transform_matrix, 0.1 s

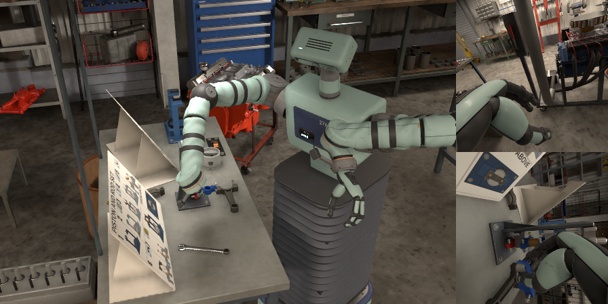R 464 -193 134, -54 3 -84, -19 -98 9, 9, tips 13 26 104, 20 46 105, 6 49 104. L 451 344 336, 47 -1 -88, -1 -100 1, 38, tips 13 -14 105, 20 -65 105, 5 -64 106. Base. Camera 1229 813 1074, -56 -63 -53, -74 67 -2
right matrix: 0.823 -0.188 -0.537 0.464 -0.204 -0.978 0.030 -0.193 -0.531 0.085 -0.843 0.134; gripper: 0.009; thumb: 0.013 0.026 0.104; index: 0.020 0.046 0.105; middle: 0.006 0.049 0.104
left matrix: 0.880 -0.012 0.475 0.451 -0.006 -1.000 -0.014 0.344 0.475 0.009 -0.880 0.336; gripper: 0.038; thumb: 0.013 -0.014 0.105; index: 0.020 -0.065 0.105; middle: 0.005 -0.064 0.106
base: 0.000 0.000 0.000

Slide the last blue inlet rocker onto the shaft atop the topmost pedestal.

right matrix: 0.776 -0.348 -0.527 0.452 -0.341 -0.933 0.115 -0.196 -0.531 0.091 -0.842 0.154; gripper: 0.000; thumb: 0.015 0.044 0.097; index: 0.017 0.036 0.101; middle: 0.005 0.041 0.101
left matrix: 0.880 -0.012 0.475 0.451 -0.007 -1.000 -0.013 0.344 0.475 0.008 -0.880 0.336; index: 0.020 -0.064 0.105
